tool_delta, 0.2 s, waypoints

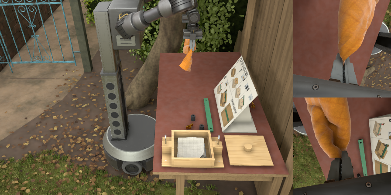R 234 835 1618, 0 100 0, 100 0 -7, 2. L 251 835 1854, -1 99 -14, -100 0 6, 2. Base. Camera 1968, -3 59 80, 100 5 0

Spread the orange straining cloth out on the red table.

R503500448499500501499 L491499445499501501498 B500500500
